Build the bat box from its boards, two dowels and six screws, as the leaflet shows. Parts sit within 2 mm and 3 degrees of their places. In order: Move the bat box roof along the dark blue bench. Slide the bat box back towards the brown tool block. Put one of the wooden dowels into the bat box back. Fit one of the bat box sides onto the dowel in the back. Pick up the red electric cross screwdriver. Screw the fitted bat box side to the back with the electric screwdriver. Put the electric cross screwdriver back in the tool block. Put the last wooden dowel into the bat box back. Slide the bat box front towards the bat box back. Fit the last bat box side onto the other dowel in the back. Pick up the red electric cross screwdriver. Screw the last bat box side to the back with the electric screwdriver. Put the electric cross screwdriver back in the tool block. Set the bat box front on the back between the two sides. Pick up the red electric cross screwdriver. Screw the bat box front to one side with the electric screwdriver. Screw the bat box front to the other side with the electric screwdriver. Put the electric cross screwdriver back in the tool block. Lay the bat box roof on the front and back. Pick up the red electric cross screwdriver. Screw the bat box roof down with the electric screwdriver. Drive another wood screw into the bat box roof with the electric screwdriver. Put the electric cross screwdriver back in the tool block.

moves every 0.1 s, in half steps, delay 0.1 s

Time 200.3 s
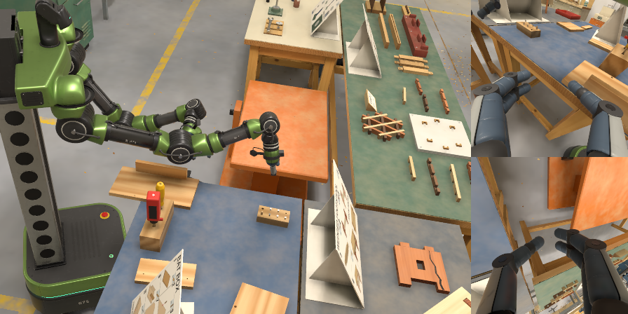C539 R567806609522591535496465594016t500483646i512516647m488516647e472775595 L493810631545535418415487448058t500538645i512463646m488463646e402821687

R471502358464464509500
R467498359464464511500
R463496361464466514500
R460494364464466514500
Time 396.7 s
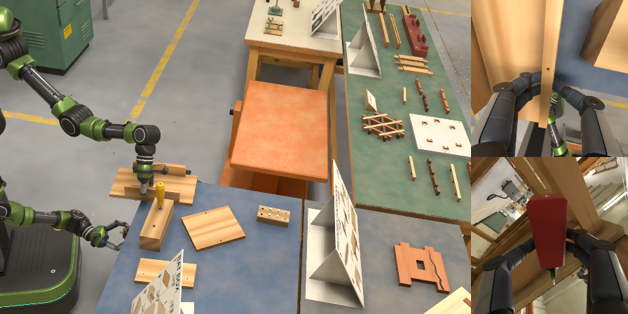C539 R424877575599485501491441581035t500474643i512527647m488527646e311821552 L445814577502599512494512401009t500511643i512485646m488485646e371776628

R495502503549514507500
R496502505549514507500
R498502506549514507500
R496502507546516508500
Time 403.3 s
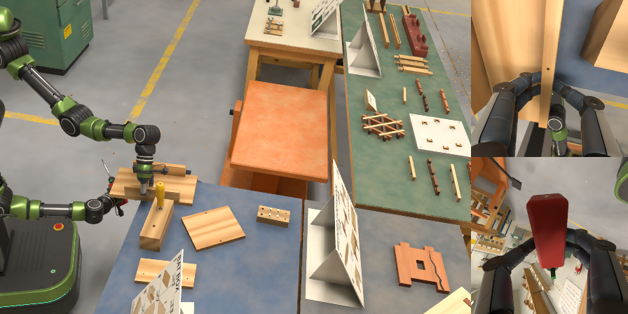C539 R406864625493549587412538471035t500475643i512527647m488527646e313821557 L445814577502599512494512401009t500511643i512485646m488485646e371776628

R521450512542514528500
R523448509542512528500
R526448509541512529500
R528446508541512529500
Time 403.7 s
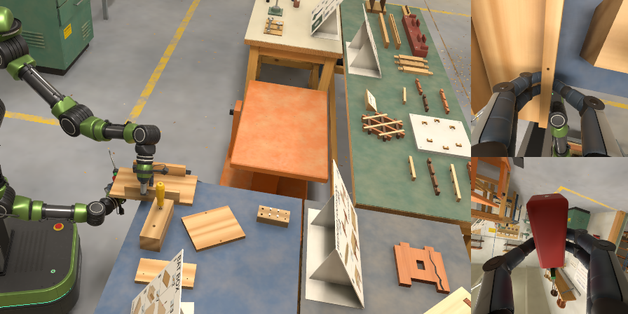C539 R409855628493527596405528486035t500475643i512527647m488527646e315822557 L445814577502599512494512401009t500511643i512485646m488485646e371776628

R530446507541510529500
R530448507542508528500
R531450503540508526500
R530452499537506524500
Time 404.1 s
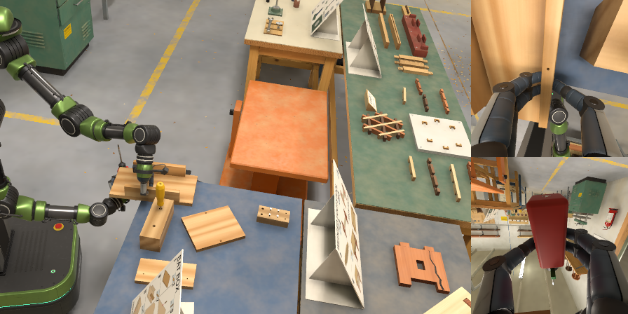C539 R414846629496503600401514496035t500474643i512527647m488527646e318822558 L445814577502599512494512401009t500511643i512485646m488485646e371776628

R523460491529504519500
R516472485520502514500
R507484482512502508500
R503492484
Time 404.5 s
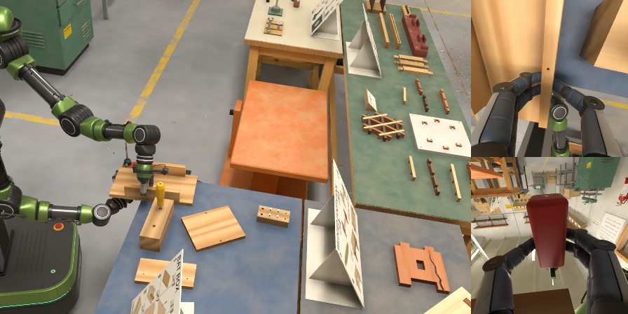C539 R418840627499487599400504500035t500474643i512527647m488527646e320822558 L445814577502599512494512401009t500511643i512485646m488485646e371776628

R501496490
hold
hold
hold
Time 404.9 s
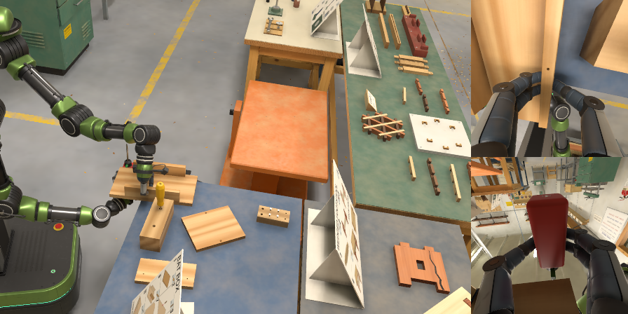C539 R418839626500485599400503500035t500474643i512527647m488527646e320822558 L445814577502599512494512401009t500511643i512485646m488485646e371776628

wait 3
R500498497
R499498492
R500498487502502501500
R499500483
R499500483
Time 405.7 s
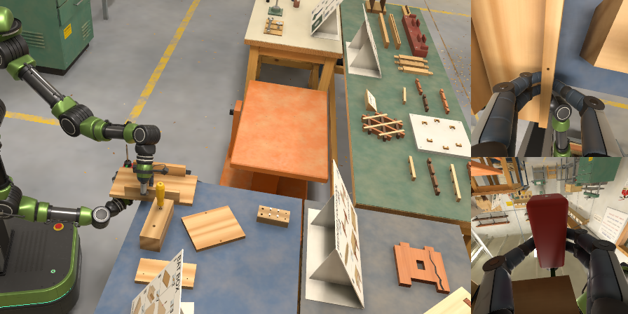C539 R418839624500485599400503501035t500474643i512527647m488527646e319822558 L445814577502599512494512401009t500511643i512485646m488485646e371776628

R499500483
R499498483
R499498483
R499498486
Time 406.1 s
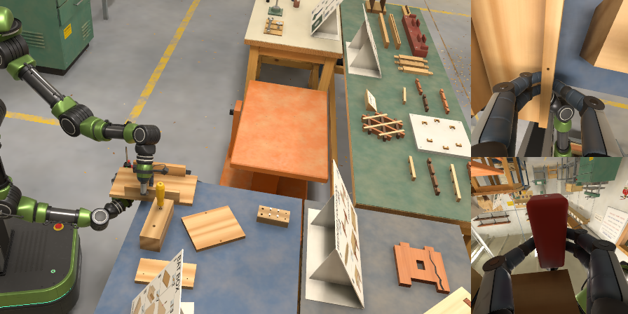C539 R418839621501485599400502501035t500475643i512527647m488527646e318822558 L445814577502599512494512401009t500511643i512485646m488485646e371776628

R499498492
R500498497
R500498503
R501498514
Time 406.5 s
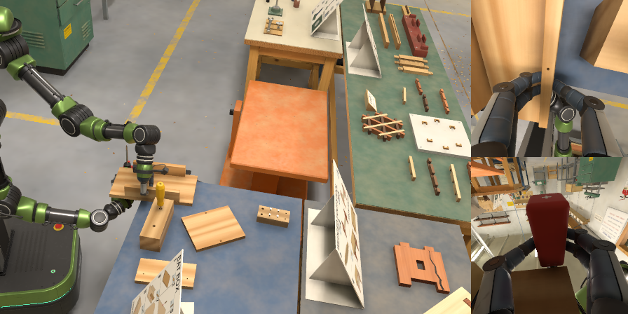C539 R418839621501485599400502501035t500474643i512527647m488527646e318822558 L445814577502599512494512401009t500511643i512485646m488485646e371776628

R502498528
R503498539
R504498545
R502500538
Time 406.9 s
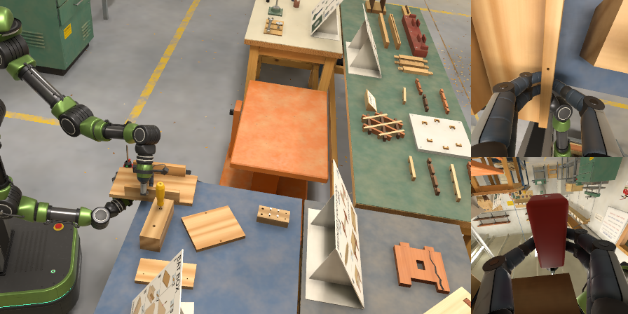C539 R419839626501485599400502501035t500475643i512527647m488527646e319822558 L445814577502599512494512401009t500511643i512485646m488485646e371776628

R501500530
R501500517
hold
hold
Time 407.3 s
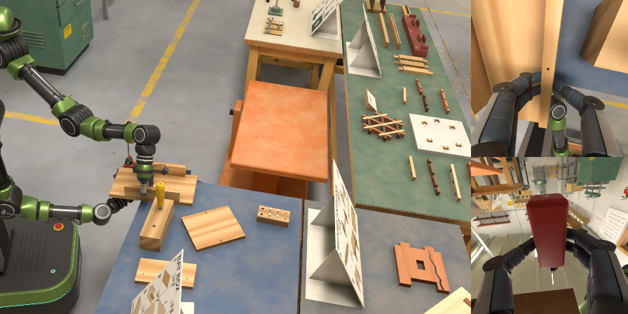C539 R419839629501485599400502501035t500475643i512527647m488527646e320822558 L445814577502599512494512401009t500511643i512485646m488485646e371776628

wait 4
L495522503
L495518503
L495510503
L495504503
L495500503
L495498503
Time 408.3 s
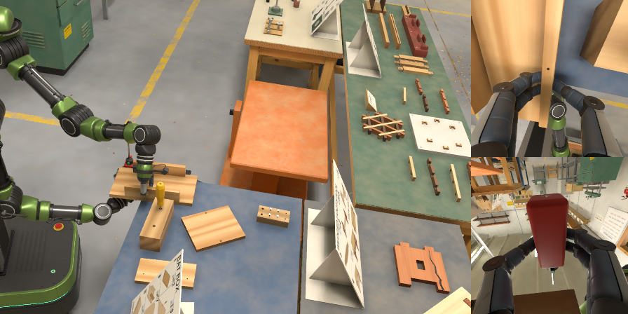C539 R419839629501485599400502501035t500475643i512527647m488527646e320822558 L445814577501599512494512401009t500511643i512485646m488485647e371776628

L495498506499502502500
hold
L496500505
L497502503
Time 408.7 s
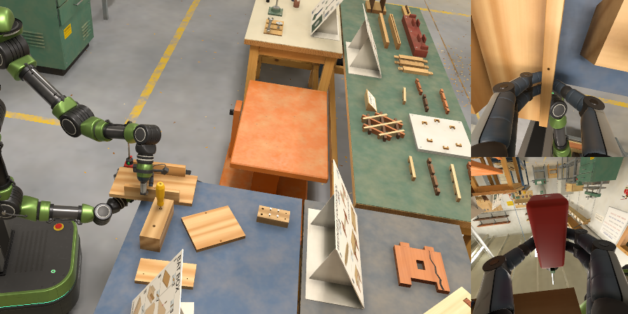C539 R419839629501485599400502501035t500475643i512527647m488527646e320822558 L445814578501599512493512401009t500511643i512485646m488485647e371777628

L497508503
L497514503
L497522503
R499498502 L497528503500500500500
L497530503
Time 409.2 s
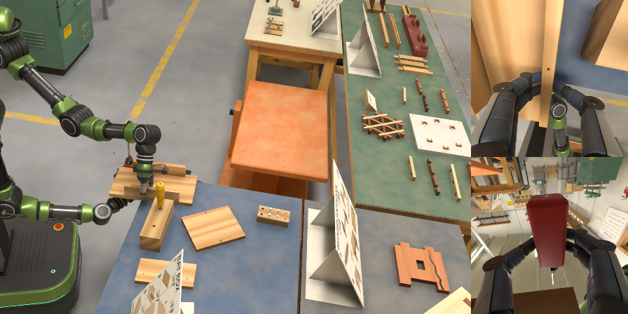C539 R419839629501485599400502501035t500475643i512527647m488527646e320822558 L445814578501599511493511401009t500511643i512485646m488485647e371776628

L497532503
hold
L497532503
hold
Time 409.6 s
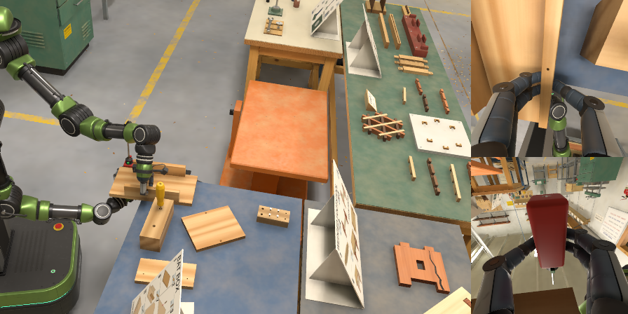C539 R419839629501485599400503501035t500475643i512527647m488527646e320822558 L445814577502599511493512401008t500510642i512484646m488484647e371776628

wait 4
L498530506502502501500
hold
hold
hold
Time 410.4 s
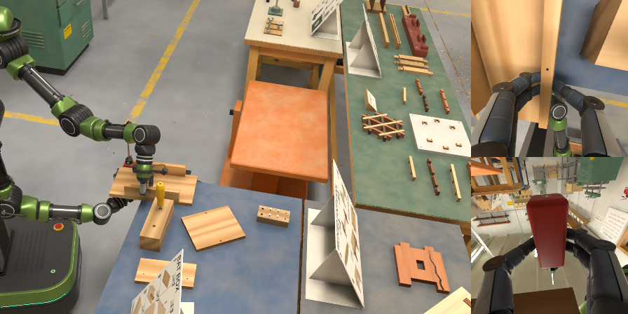C539 R419839629501485599400503501035t500475643i512527647m488527646e320822558 L445814577502599512492512401008t500510642i512484646m488484647e371776628

R496506502497502500500
R493514502494506500500
R485532503487512500500
R480546502482520500500
R477566493477526502500
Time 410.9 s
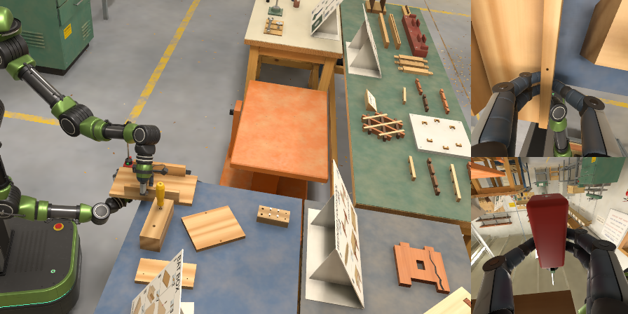C539 R417842630505489599400503505035t500475643i512527647m488527646e317822557 L445814577502599512492512401008t500510642i512484646m488484647e371776628

R480578483473532504500
R490588465475532502500
R500594450474532499500
R517596430481528494500
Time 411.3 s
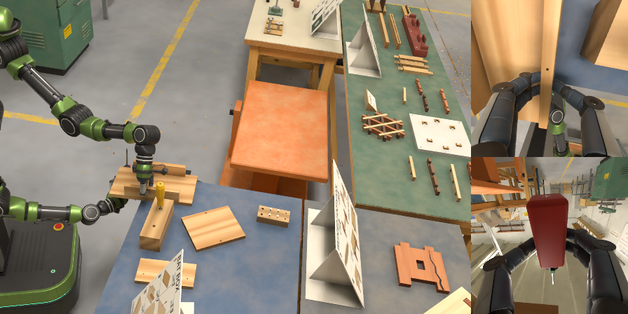C539 R415855626521503598402504521035t500475643i512527647m488527646e309821555 L445814577502599512492512401008t500510642i512484646m488484647e371776628

R529590417485524490500
R539580402496520486500
R543566390503520484500
R546552381514524486500
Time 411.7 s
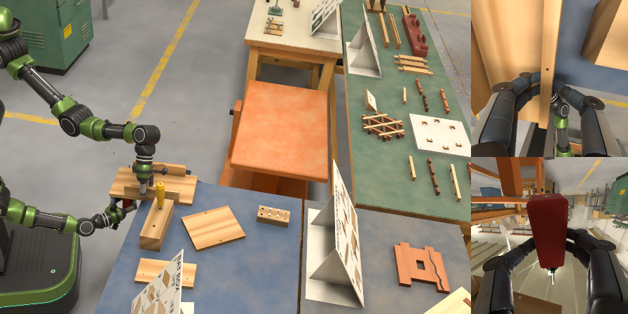C539 R420869613534508594406511533035t500475643i512527647m488527646e313821558 L445814577502599512492512401008t500510642i512484646m488484647e371776628

R545536376520528488500
R544522377525532495500i500471489m500471488
R541512380528532498500
R535498396527530502500
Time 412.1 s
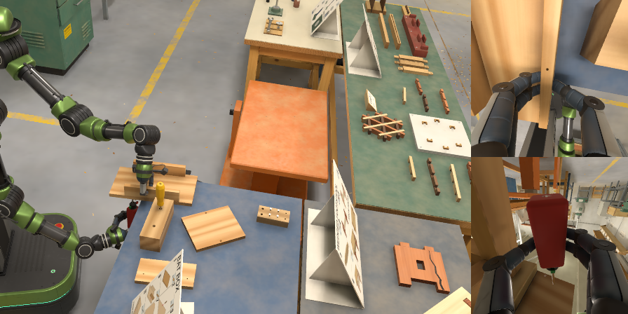C539 R427875593548495588413512548035t500474643i512527647m488527646e323822558 L445814577502599512492512401008t500510642i512484646m488484647e371776628

R527488415524524502500
R518476442517516504500
R511470465512510502500
R506472484
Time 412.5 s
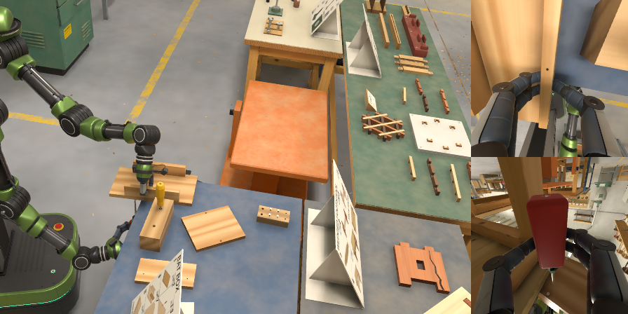C539 R432873579559486579420504560035t500474643i512527647m488526646e324822558 L445814577502599512492512401008t500510642i512484646m488484647e371776628

R502478494
hold
hold
hold
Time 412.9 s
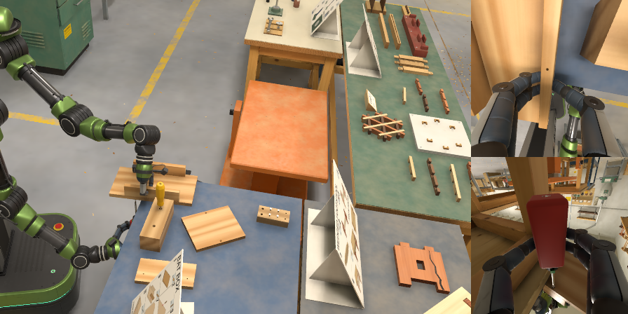C539 R433870578560485578421503561035t500474643i512527647m488526646e322822558 L445814577502599512492512401008t500510642i512484646m488484647e371776628

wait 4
R502498501
R503496503
R503494503
R502492504
R502492504
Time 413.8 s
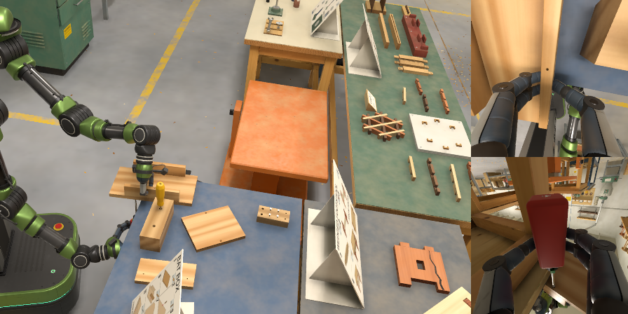C539 R433869578560484578421503561035t500474643i512527647m488526646e322822558 L445814577502599512492512401008t500510642i512484646m488484647e371776628

R500492503
R502492501
R502492501
R502492501
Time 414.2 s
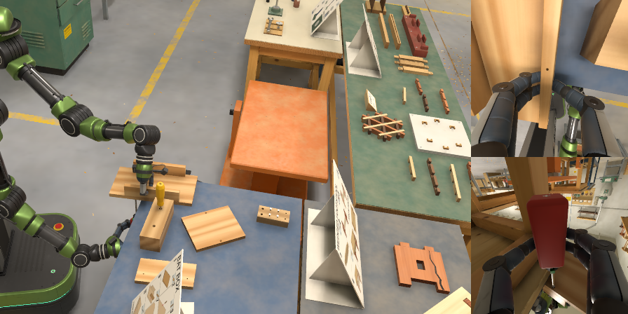C539 R433868578560485578421502561035t500474643i512527647m488526646e321822558 L445814577502599512492512401008t500510642i512484646m488484647e371776628

R502490504
hold
R502490507
hold
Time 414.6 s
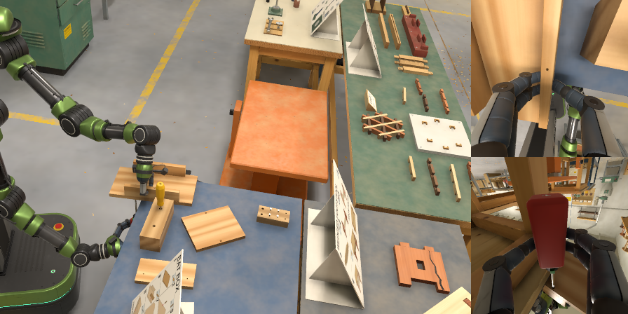C539 R433868578560485578421502561035t500474643i512527647m488526646e320822558 L445814577502599512492512401008t500510642i512484646m488484647e371776628

R500492506
R500492506
hold
R500492506
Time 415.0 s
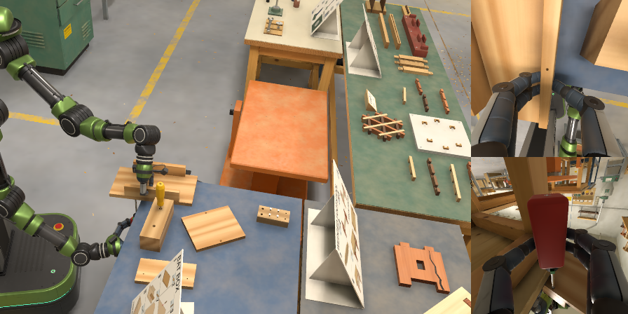C539 R433868579561485578421502562035t500474643i512527647m488526646e320822559 L445814577502599512492512401008t500510642i512484646m488484647e371776628

hold
R502492504
Rm500472490
hold
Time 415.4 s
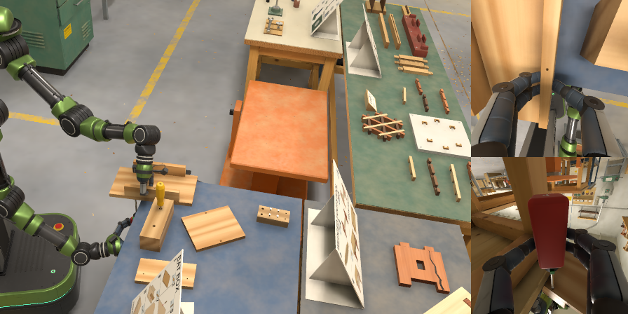C539 R433868580561485578421502562035t500474643i512527647m488526646e320822559 L445814577502599512492512401008t500510642i512484646m488484647e371776628

R500492503
hold
hold
hold
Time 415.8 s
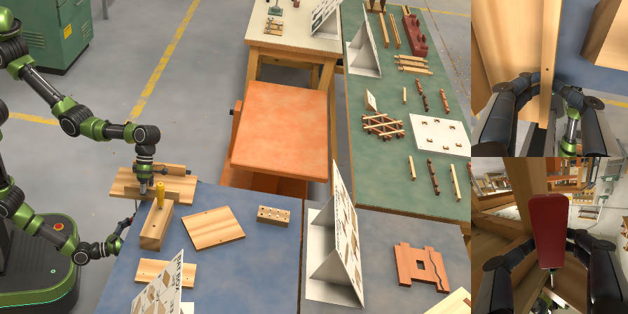C539 R433868580561484578421502562035t500475643i512527647m488526646e320822559 L445814577502599512492512401008t500510642i512484646m488484647e371776628

hold
hold
hold
hold
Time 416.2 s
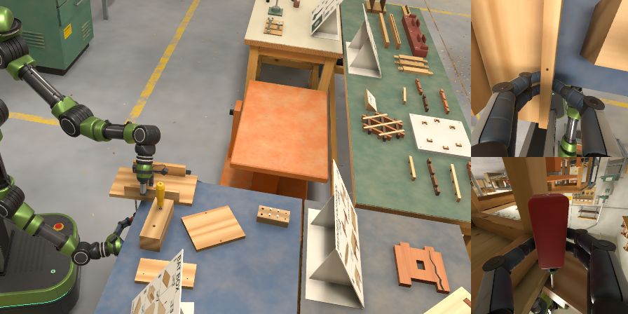C539 R433867580561484578421502562035t500475643i512527647m488526646e320822559 L445814577502599512492512401008t500510642i512484646m488484647e371776628

hold
hold
hold
hold
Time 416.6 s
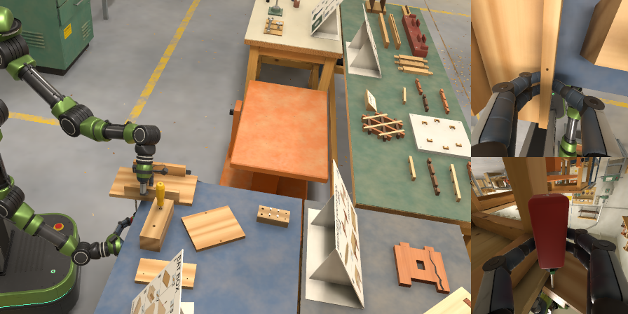C539 R433867580561484578421502562035t500475643i512527647m488527646e320822559 L445814577502599512492512401008t500510642i512484646m488484647e371776628

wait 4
R500492503
hold
hold
hold
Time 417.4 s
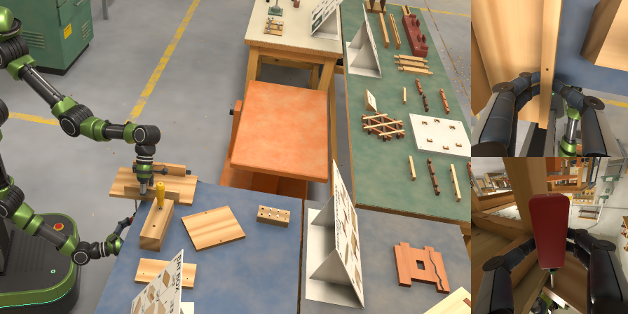C539 R433867580561484578422502562035t500475643i512527647m488527646e319822559 L445814577502599512492512401008t500510642i512484646m488484647e371776628

hold
hold
R500490503
hold
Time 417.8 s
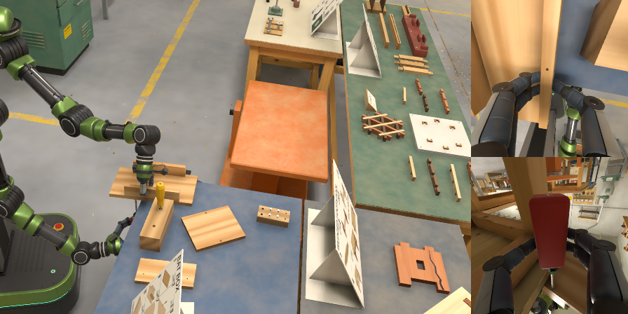C539 R433867580561484578422502562035t500475643i512528647m488527646e319822559 L445814577502599512492512401008t500510642i512484646m488484647e371776628

hold
hold
hold
hold
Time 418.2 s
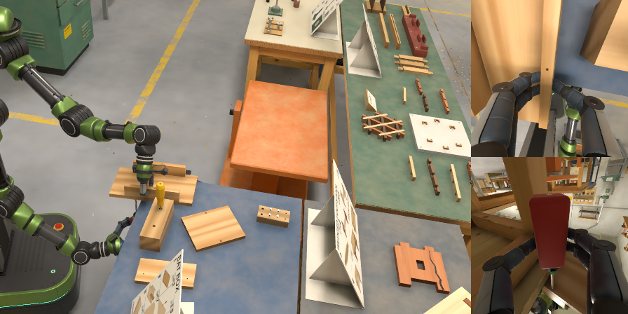C539 R433867580561485578422502562035t500475643i512528647m488527646e319822559 L445814577502599512492512401008t500510642i512484646m488484647e371776628

hold
hold
hold
hold
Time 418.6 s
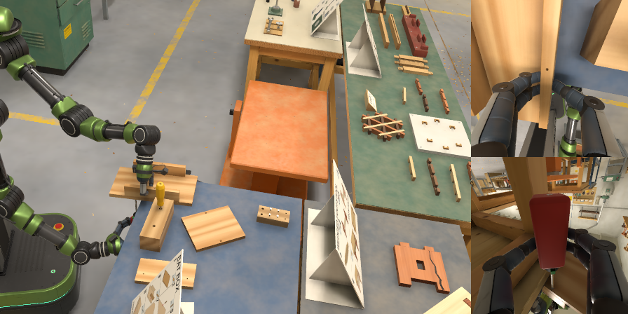C539 R433867580561484578422502562035t500475643i512528647m488527647e319822559 L445814577502599512492512401008t500510642i512484646m488484647e371776628

hold
hold
hold
hold
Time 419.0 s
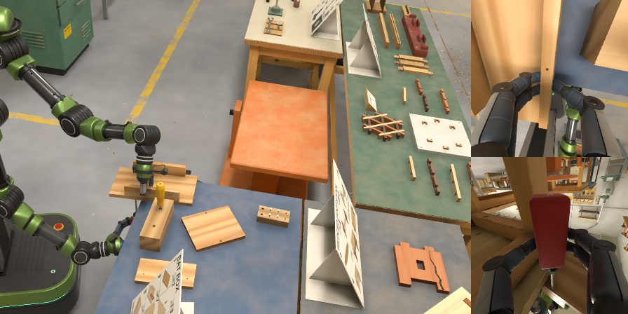C539 R433867580561484578422502562035t500475643i512528647m488527647e319822559 L445814577502599512492512401008t500510642i512484646m488484647e371776628

hold
hold
hold
hold
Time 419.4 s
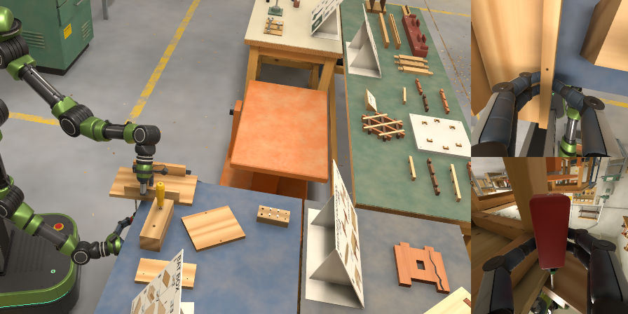C539 R433867580561484578422502562035t500475643i512528647m488527647e319822559 L445814577502599512492512401008t500510642i512484646m488484647e371776628

hold
hold
hold
hold
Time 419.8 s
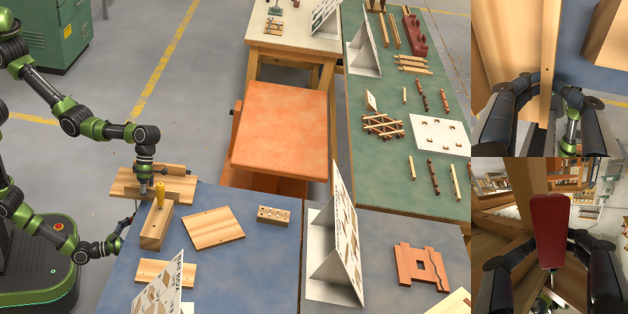C539 R433867580561484578422502562035t500475643i512528647m488527647e319822559 L445814577502599512492512401008t500510642i512484646m488484647e371776628

hold
hold
hold
hold
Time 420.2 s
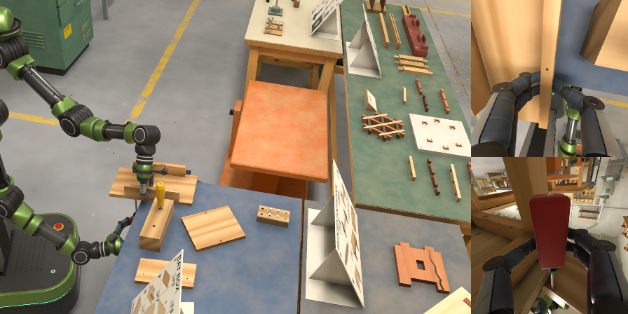C539 R433867580561484578422502562035t500475643i512528647m488527647e319822559 L445814577502599512492512401008t500510642i512484646m488484647e371776628

hold
hold
R500492503
hold
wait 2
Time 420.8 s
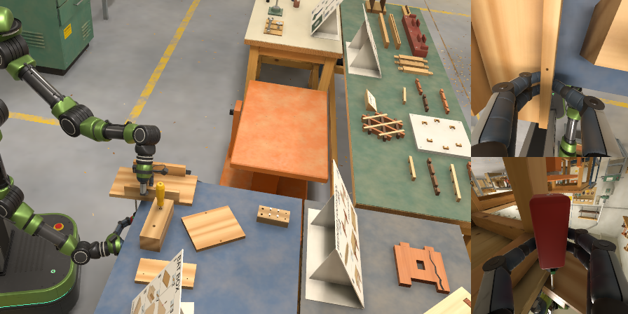C539 R433867580561484578422502562035t500475643i512528647m488527647e319822559 L445814577502599512492512401008t500510642i512484646m488484647e371776628

R500490500
hold
hold
R500490503
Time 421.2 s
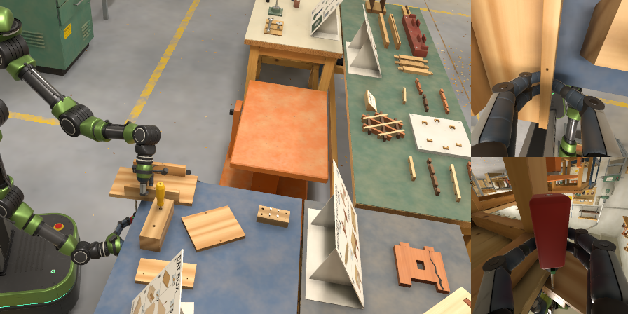C539 R433867579561485578422502562035t500475643i512528647m488527647e319822559 L445814577502599512492512401008t500510642i512484646m488484647e371776628

hold
hold
R500488503
hold
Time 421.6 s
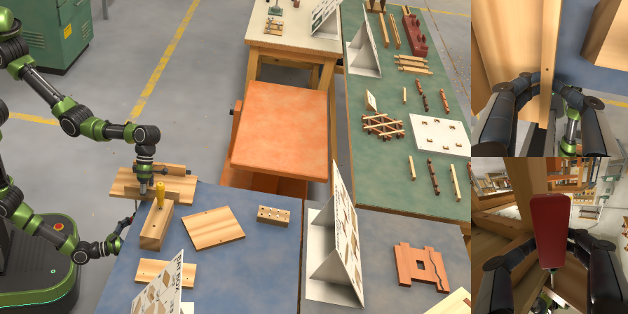C539 R433867580561485577422502562035t500475643i512528647m488527647e319822559 L445814577502599512492512401008t500510642i512484646m488484647e371776628

hold
hold
hold
R500488503
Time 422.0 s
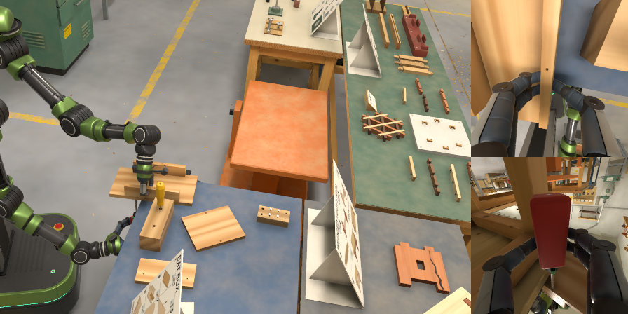C539 R433867579561485577422501562035t500476643i512528647m488527647e318822559 L445814577502599512492512401008t500510642i512484646m488484647e371776628

hold
R500488503
hold
R500488503
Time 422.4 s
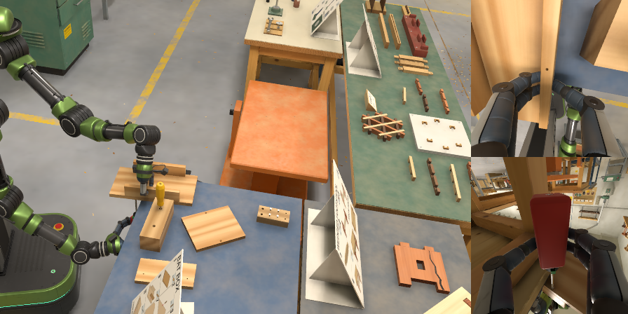C539 R433866579561485577422501562035t500476643i512528647m488527647e318822559 L445814577502599512492512401008t500510642i512484646m488484647e371776628

hold
R500488503
hold
R500488503
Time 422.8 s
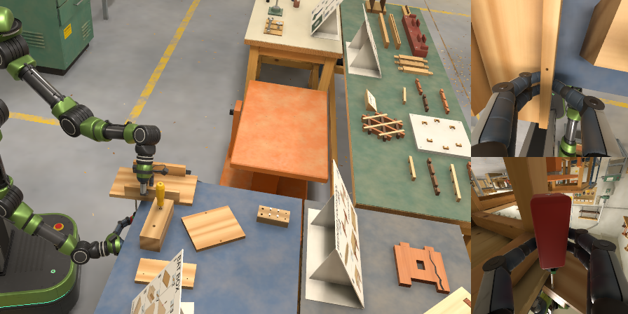C539 R433866579561485577422501562035t500476643i512528647m488527647e318822559 L445814577502599512492512401008t500510642i512484646m488484647e371776628

hold
R500486503
hold
hold
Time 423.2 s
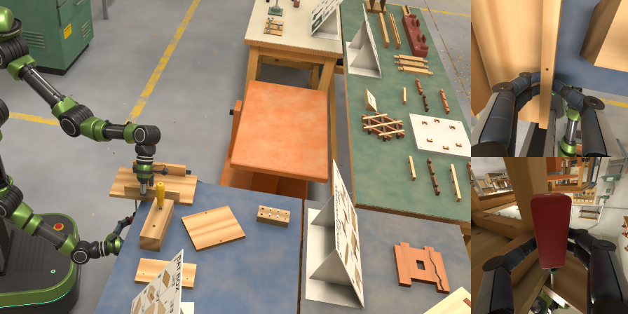C539 R433866579562485577422501562035t500476643i512528647m488528647e318822559 L445814577502599512492512401008t500510642i512484646m488484647e371776628

hold
hold
hold
hold
